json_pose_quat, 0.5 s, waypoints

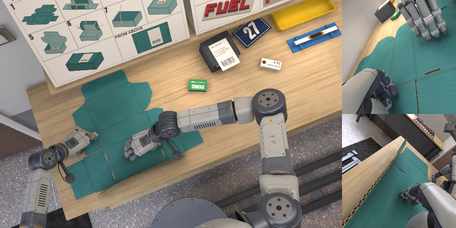R 437 -14 15, 2 4 -100, 5 100 4, 96, tips 15 -13 123, 21 106 124, 4 105 125, -13 107 122, -28 104 102. L 562 167 -1, 3 -10 -99, -27 96 -11, 26, tips 16 -18 107, 17 -75 108, 6 -44 74, -10 -40 66, -22 -40 60. Base. Camera 220 -25 1332, 22 -11 -97, -48 -87 -1
{"right": {"position": [0.437, -0.014, 0.015], "rotation": [0.009, 0.027, 0.999, 0.019], "gripper": 0.096, "thumb": [0.015, -0.013, 0.123], "index": [0.021, 0.106, 0.124], "middle": [0.004, 0.105, 0.125], "ring": [-0.013, 0.107, 0.122], "little": [-0.028, 0.104, 0.102]}, "left": {"position": [0.562, 0.167, -0.001], "rotation": [0.010, -0.136, 0.989, -0.052], "gripper": 0.026, "thumb": [0.016, -0.018, 0.107], "index": [0.017, -0.075, 0.108], "middle": [0.006, -0.044, 0.074], "ring": [-0.010, -0.040, 0.066], "little": [-0.022, -0.040, 0.060]}, "base": [0.000, 0.000, 0.000]}

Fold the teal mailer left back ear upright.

{"right": {"position": [0.436, -0.015, -0.003], "rotation": [-0.001, 0.026, 1.000, 0.002], "thumb": [0.016, -0.010, 0.124], "middle": [0.001, 0.115, 0.125]}, "left": {"position": [0.565, 0.159, -0.003], "rotation": [0.008, -0.135, 0.989, -0.054], "gripper": 0.025, "thumb": [0.017, -0.020, 0.106], "little": [-0.021, -0.039, 0.059]}, "base": [0.000, -0.001, 0.000]}
